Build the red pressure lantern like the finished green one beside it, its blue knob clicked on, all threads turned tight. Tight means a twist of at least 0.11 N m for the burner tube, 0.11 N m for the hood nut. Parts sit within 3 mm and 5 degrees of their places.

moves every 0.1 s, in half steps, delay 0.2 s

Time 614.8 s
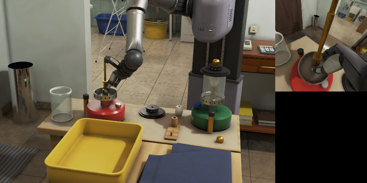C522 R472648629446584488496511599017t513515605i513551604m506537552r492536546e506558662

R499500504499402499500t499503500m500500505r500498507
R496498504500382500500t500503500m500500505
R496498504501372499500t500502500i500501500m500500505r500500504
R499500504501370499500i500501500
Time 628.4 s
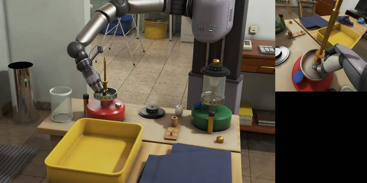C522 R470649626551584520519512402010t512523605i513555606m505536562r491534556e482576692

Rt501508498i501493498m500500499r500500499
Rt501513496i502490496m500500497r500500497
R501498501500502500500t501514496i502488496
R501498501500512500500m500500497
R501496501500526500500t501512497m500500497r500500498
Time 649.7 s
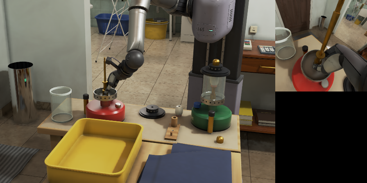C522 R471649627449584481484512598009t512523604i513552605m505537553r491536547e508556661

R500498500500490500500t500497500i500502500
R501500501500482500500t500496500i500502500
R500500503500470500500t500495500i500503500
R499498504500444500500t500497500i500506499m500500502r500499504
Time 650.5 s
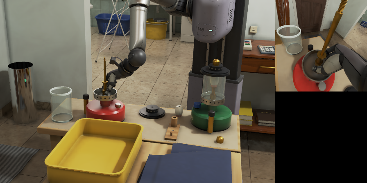C522 R471649627457584467455512589018t512518604i513559605m505537555r491535550e508551663

R497498506501390499500
R499500504503390497500
R500500503503392497500
R500500503501404499500
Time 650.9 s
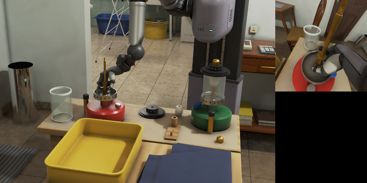C522 R470649627482584448413511548018t513518604i513561606m505536562r491534555e506544668

R500500500500424500500
R501498499499450501500
R501498499
Rr500500501
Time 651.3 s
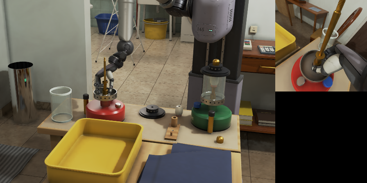C522 R470649627514584448401512493018t513518604i513561606m505536562r491534555e494544684

hold
hold
hold
hold
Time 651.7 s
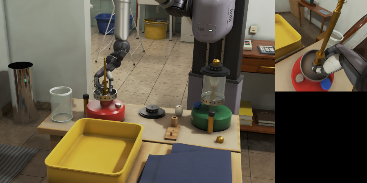C522 R470649627518584449402512486018t513518604i513561606m505536562r491534556e493544686

hold
hold
R501498499
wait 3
Rt500504500i500495500
Ri500494500
Rt500504500i500494500
Rt500499500i500494500
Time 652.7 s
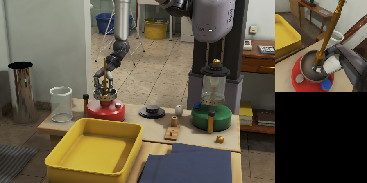C522 R470649627518584449402512486014t513520604i513557606m505536562r491534556e493544685

Ri501494500
Ri501494500
Rt500504500i500495499
Rt500511498i501490496m500500498r500500498
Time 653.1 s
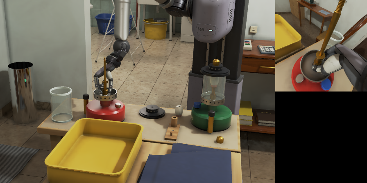C522 R470649627517584449402512486012t513519604i513552606m505536562r491534556e493544685

Rm500500497
R504498501500506500500r500500497
R504498501500512500500t501509498m500500497
R506498503500520500500i502490497r500500498
R506498503500528500500t501510498m500500497r500500498
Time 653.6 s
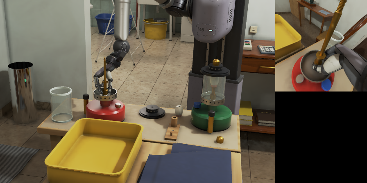C522 R470649627517584448402512487010t512521604i513551605m505537559r491534553e493544684

R506498503500532500500r500500498
R506498503500534500500i501489496m500500497r500500498
R506498503500536500500i501488496r500501498
R506498503500536500500t501511497m500500498r500501498
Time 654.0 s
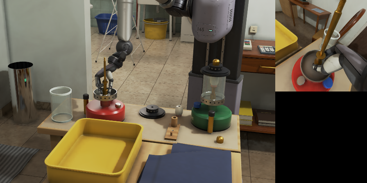C522 R470649627511584447401512500009t512522604i514551605m505537556r491534551e496543681

R506498503500536500500t502511497m500501498r500501498
R507498501500536500500t502512497i502487495r500501498
R507498501501536501500
R507498501501536501500t502513496i503485494r500501499
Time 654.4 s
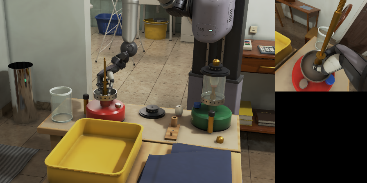C522 R470649627499584446403512521009t512522604i513551605m505537554r491535548e503542673

R507498501500534500500t502515495i503484493
R507496501500534500500t502517495i503482493
R506496500500536500500t502519494i503480491
R507496501500536500500
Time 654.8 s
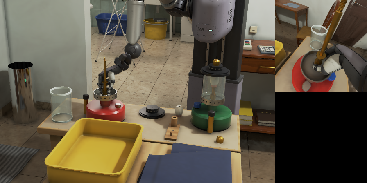C522 R470649627488584447409512540009t513523604i514550605m505538553r491536547e508543668

R507498501500536500500
R503498500500498500500
hold
hold
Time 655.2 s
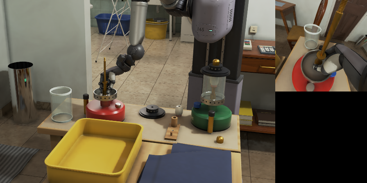C522 R470649627478584451419512557009t512523604i513550605m505538553r491536547e510544665

hold
hold
R504496501
hold
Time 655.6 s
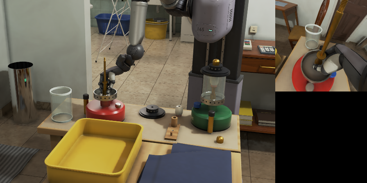C522 R470649627482584449415512551009t513523604i513550605m505538553r491536547e510543666

R504496501500504500500
R504498501500510500500
R504498501500518500500
R506496500500526500500
R506496500500526500500
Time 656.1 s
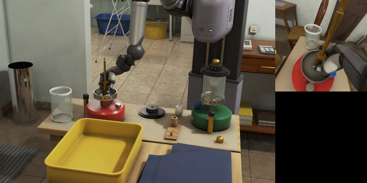C522 R470649627480584450416512553009t513523604i513550605m505538553r491536547e510543666

R506498500500524500500
R506498503500516500500
hold
hold
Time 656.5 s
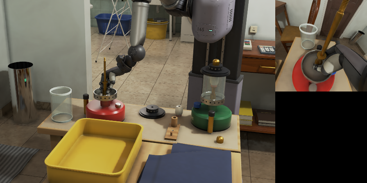C522 R470649627473584453425512565008t512523604i513550605m505538553r491536547e511545664

hold
hold
R504496501499502501500
R504496501499508501500
R504498501500514500500
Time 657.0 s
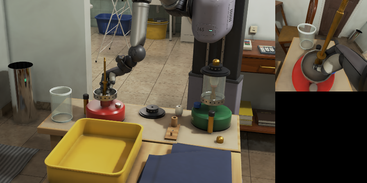C522 R470649627473584454426512566009t512523604i514550605m505538553r491536547e511545664

R506498500500522500500t503519494i503481492
R506498500500530500500
R506496500500534500500
R506496500500536500500
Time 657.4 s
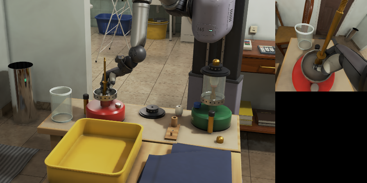C522 R471650627469584456432512572008t512523604i515550605m505538553r491536547e511545663

R506496500500536500500t505519494
R504496501500536500500
R506498500500536500500
R506498500501536501500
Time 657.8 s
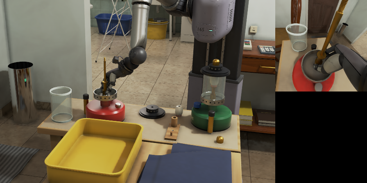C522 R471649627460584464449513585007t511524604i517549605m505538553r491536547e511549662

R506498500501536501500t506519494
R506496500500536500500
R506496500499538501500
R504496498499538501500
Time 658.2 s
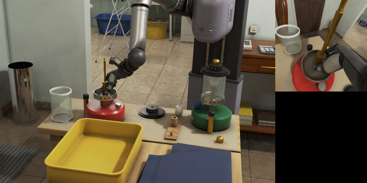C522 R471649627453584473467512594007t512524604i517549605m505538553r491536547e510553661

R504496498500536500500t506519493
R504498498500534500500
R503496500500530500500
R504496501500522500500
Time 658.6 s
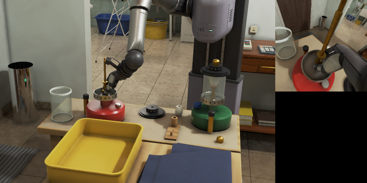C522 R471649627449584483487512598007t513524604i517550605m505538553r491536547e509557660

R504496501500514500500t507518494
hold
hold
hold
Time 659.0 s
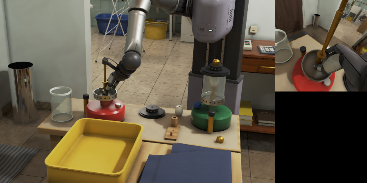C522 R471650627448584488497512599007t513524604i517550605m505538553r491536547e509559659

R503496503499498501500t507517494
R503496503499494501500t503508498i499491497
R503496503499492501500t500499500i500501500
R503496503500490500500t500498500i500502500
R503496503500482500500t500498500i501503500
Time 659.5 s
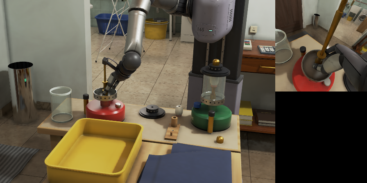C522 R471649627448584487495512599008t513523604i517550606m505538553r491536547e509558659

R503498503500470500500t500497500i501503500
R502496504501442501500t500494500i499508500m500499503r500499503
R497496506501416501500t500496500i497507500m500500505r500498505
R497496506501398501500t500499501i496506500m500500505r500498506
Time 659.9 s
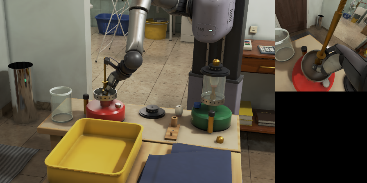C522 R471649627449584481484512598013t513520604i518554606m505538553r491536547e509555660

R499496507500390500500m500500505e518438519
R499496507500388500500t500501500i498501500m500500504r500499503
R499498507501390499500m500499504
R502500507503404497500i499500500r500500502
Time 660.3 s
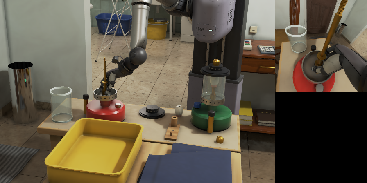C522 R470649627465583457435511575019t513517605i514561606m505537559r491534553e512545663

R503502506503422497500m500500501
R504502501501450499500
hold
R504498498
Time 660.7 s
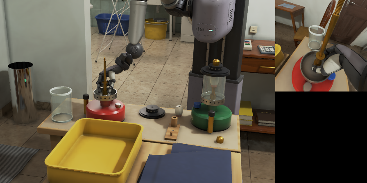C522 R471649627491584446406512533018t513518604i513561606m505536562r491534555e507542669

hold
hold
hold
hold
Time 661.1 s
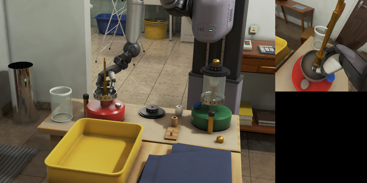C522 R471649627495584446404512526018t513518604i513561606m505537562r491534556e506542670

hold
Rt500504500i500494499
hold
Ri500495500
Rt500504500i500496500
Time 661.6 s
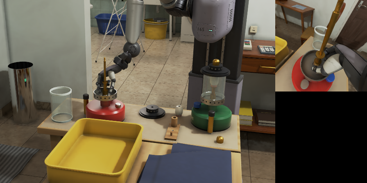C522 R471649627495584446404512526015t513519604i513558605m505537562r491534556e506542670

Rt499503500
Rt499501500i500495500
Rt500503499i500497499
Rt501511497i502489496m500500498r500500498
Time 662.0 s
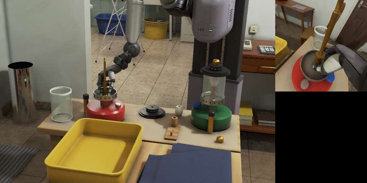C522 R471649627495584446404512526010t513522604i513553605m505537562r491534556e506542670

Rt502519494i503483493m500500497
Rt502520493i503481492r500500497
R503496500500502500500t502520493i503482493m500500497
R503496500500508500500r500500498
R503496500500516500500m500500497r500500498
R504498501500524500500r500500498
R506498500500530500500
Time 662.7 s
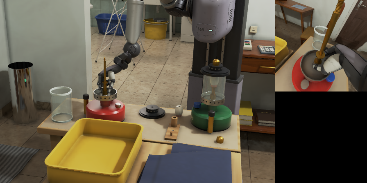C522 R471649627494584446405512529008t513524604i513552605m505537558r491534552e507542669

R506498500500534500500m500500498r500501498
R506498500500534500500
R504498501500536500500
R503498500500536500500t506519494m500500498r500501498
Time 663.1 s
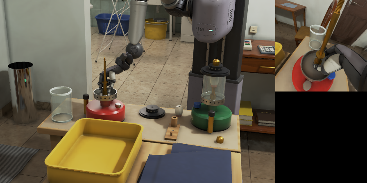C522 R471649627486584448411512544007t511525604i514552605m506537555r491534550e512542665

R504498501501536501500
R504498501501536501500
R506498500500536500500
R506498500500536500500
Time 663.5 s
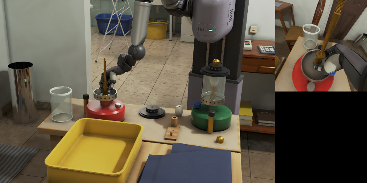C522 R471649627476584452421512560007t510525604i514552605m506537553r491536548e515544662

R506498500500536500500t509519494m500501499r500501499
R504498501500532500500
R504498501500526500500
R503498500500518500500
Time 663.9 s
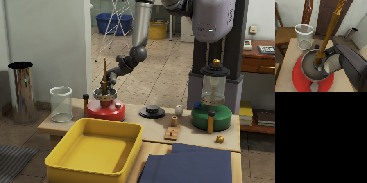C522 R471649627467584457434512574007t509525603i514553605m506537553r491536547e514546661

R503500500500514500500t511519493
R503498500500514500500
R503498500500514500500
R503498500500516500500
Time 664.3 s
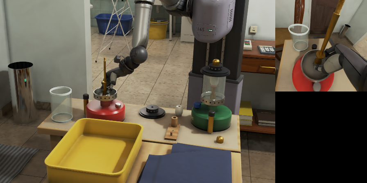C522 R471649627463584461442512580008t509525603i514553605m506538552r491537547e514547661

R503498500500524500500
R503498500500530500500t512519493
R504498498501534501500
R504498498500532500500
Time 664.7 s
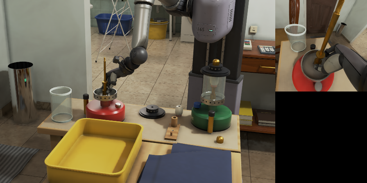C522 R471649627459584465450512586008t510525603i514553605m506538552r491537547e513549661

R504498498500528500500
R504496504500490500500t506518494i502481492
R507496504t501515495
Rt498515495i502482493
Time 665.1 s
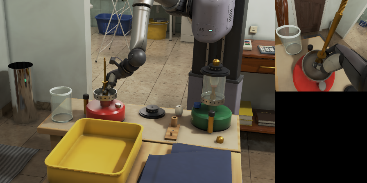C522 R470649627454584472465511593004t521528603i514551605m506538552r491537547e512551660

hold
Rt497516495
hold
R504498501500500500500t496516494i502482492
